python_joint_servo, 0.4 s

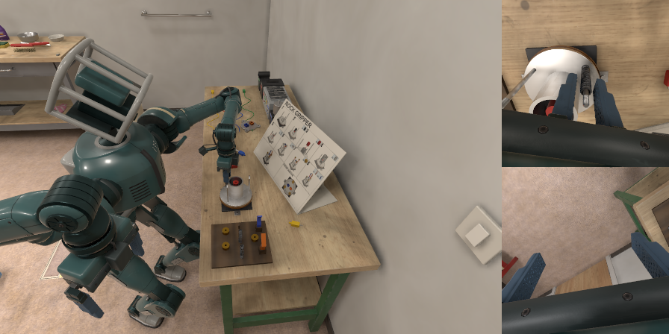R joints 6 131 22 100 -43 105 -157, 317 -361 333, 0 0 -100, 0 100 0, 110. L joints 100 57 -87 134 -78 95 -95, 316 193 94, -1 0 -100, -14 99 0, 22. Torso joints 246. Base. Camera 606 -522 820, -20 73 -66, 96 29 3
right.servo_j([0.097, 2.281, 0.388, 1.746, -0.755, 1.831, -2.743])
right.gripper.move(0.110)
left.servo_j([1.750, 1.001, -1.522, 2.334, -1.356, 1.651, -1.659])
left.gripper.move(0.022)
torso.move(0.246)
base.move(0.000, 0.000, 0.000)

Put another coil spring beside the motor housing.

left.servo_j([1.862, 0.949, -1.440, 2.252, -1.196, 1.746, -1.607])
